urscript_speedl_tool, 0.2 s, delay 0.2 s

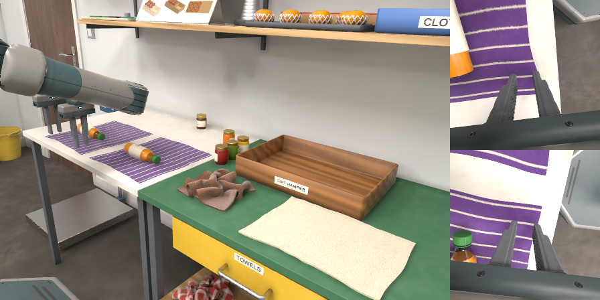R -574 495 1327, 0 100 0, -65 0 -76, 28. L -752 495 1482, 0 100 0, -66 0 -75, 28. Base. Camera 529, 1 36 93, 100 -3 0

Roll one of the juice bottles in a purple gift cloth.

speedl(in_tool([-0.002, 0.000, 0.001, 0.00, 0.00, 0.00]), a=5) # right
rq_move(199) # right
speedl(in_tool([0.000, 0.000, 0.000, 0.00, 0.00, 0.00]), a=5) # left
rq_move(200) # left
set_base([0.000, 0.000, 0.00])
